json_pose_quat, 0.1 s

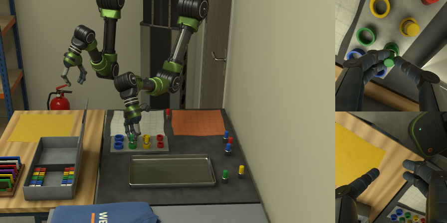R 440 -243 988, 0 0 -100, -86 51 0, 40, tips 0 -29 145, 12 28 146, -12 28 146. L 640 156 889, -4 -4 -100, 62 79 -6, 7, tips 0 12 145, 12 -11 146, -12 -13 147. Base. Camera 2124 862 1868, -83 -31 -46, -36 93 2
{"right": {"position": [0.440, -0.243, 0.988], "rotation": [0.000, -0.497, 0.868, 0.000], "gripper": 0.040, "thumb": [0.000, -0.029, 0.145], "index": [0.012, 0.028, 0.146], "middle": [-0.012, 0.028, 0.146]}, "left": {"position": [0.640, 0.156, 0.889], "rotation": [0.011, -0.326, -0.945, 0.026], "gripper": 0.007, "thumb": [0.000, 0.012, 0.145], "index": [0.012, -0.011, 0.146], "middle": [-0.012, -0.013, 0.147]}, "base": [0.000, 0.000, 0.000]}

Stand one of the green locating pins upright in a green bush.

{"right": {"thumb": [0.000, -0.029, 0.146]}, "left": {"position": [0.640, 0.156, 0.883], "gripper": 0.000, "thumb": [0.000, -0.002, 0.139], "index": [0.012, -0.002, 0.142], "middle": [-0.012, 0.001, 0.141]}}
